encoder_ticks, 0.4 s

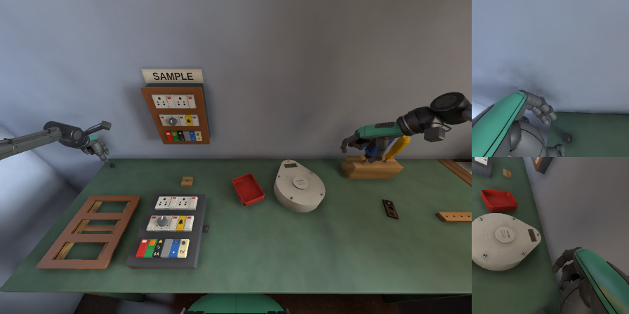R joints 118 72 -124 78 130 -57 -59, 524 -416 168, -2 -1 -100, 64 77 -3, 43, tips 15 7 119, 15 86 119, 6 44 74, -10 40 66, -22 39 59. L joints 90 54 -111 46 82 -37 40, 626 569 66, 1 -2 -100, -82 -58 1, 37, tips 15 -20 124, 24 -73 126, 6 -73 125, -10 -40 66, -21 -39 60. Torso joints 262. Base. Head 0 38. Camera 132 0 539, 72 0 -69, 0 -100 0
3388,2871,636,2939,3530,1398,1372,43,15,7,119,15,86,119,6,44,74,-10,40,66,-22,39,59,3072,2667,790,2577,2986,1625,2503,37,15,-20,124,24,-73,126,6,-73,125,-10,-40,66,-21,-39,60,262,0,0,2048,2049,2479

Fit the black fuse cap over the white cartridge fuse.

3388,2871,636,2940,3530,1398,1372,42,15,7,119,15,86,119,6,44,74,-10,40,66,-22,39,59,2996,2624,814,2498,3016,1674,2474,38,15,-20,124,24,-73,126,6,-73,125,-11,-40,66,-21,-40,59,262,0,0,2048,2048,2479
